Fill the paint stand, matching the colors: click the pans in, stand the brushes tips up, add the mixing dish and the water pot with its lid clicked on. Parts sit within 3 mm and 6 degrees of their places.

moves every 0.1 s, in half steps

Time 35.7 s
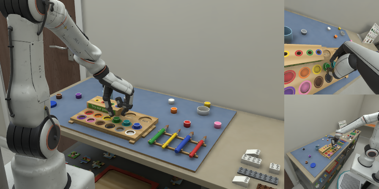C524 R474651552493600498594508533012t521543677i522592678m509561605r486557594l469556585e426527455

R501496498t500503500i500495500
R499498498t500504500i500495500
R499500498t499504500i500495500
R500502500t500504500i501495500
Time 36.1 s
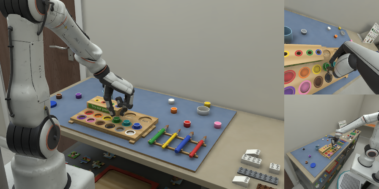C524 R474651551492600497594508533005t521548677i522585678m509562605r486557594l469556585e426527455

R500504500t500504500i501495500
R499504498t500504500i500495500
R499508498t500504500i500496500
R501512498t500501499i500498499
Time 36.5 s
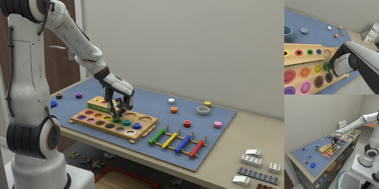C524 R474653551492600497594508533000t521552677i523580678m509562605r486557594l469556585e427527456

R501514498t500506498i501493498m500500498r500500498l501500498
R499516498t500501500i500499500m499500500r499500500l501500500
R499520498t501505499i501495499m500500499r500500498l500500499
R499526496t501506499m500500497r500501497l500501497
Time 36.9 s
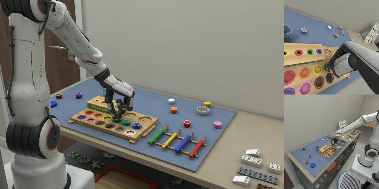C524 R474654552492600498594508533000t521552676i523577677m509562604r486557593l470556584e427527457

R499530496m500500496r500500496
R497530497m500500496r500500496l501501497
R496530495498500501500m500500496r500501497l501500497
hold
